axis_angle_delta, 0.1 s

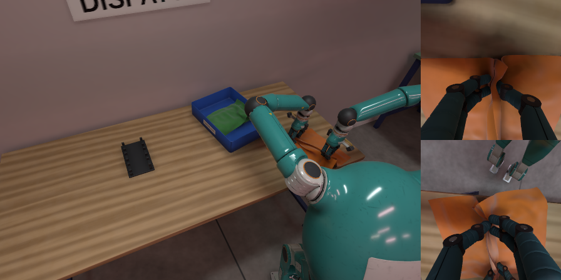R 341 13 70, 0 -1 -100, -54 84 0, 0, tips 0 -9 145, 12 4 146, -12 4 146. L 491 125 17, -1 1 -100, 56 -83 -1, 2, tips 0 13 146, 12 -7 147, -12 -5 146. Base. Camera -447 548 977, 69 1 -72, 2 -100 1

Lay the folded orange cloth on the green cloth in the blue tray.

right position: 0.0 0.0 0.0; thumb: 0.0 0.7 -0.3; index: 0.0 -0.7 -0.3; middle: 0.0 -0.6 -0.2
left position: 0.0 0.0 -0.3; rotation: 0.52 0.84 0.17 0.2; gripper: 0.0; thumb: 0.0 -1.0 -0.4; index: 0.0 0.7 -0.3; middle: 0.0 0.7 -0.3
base: 0.0 0.0 0.0
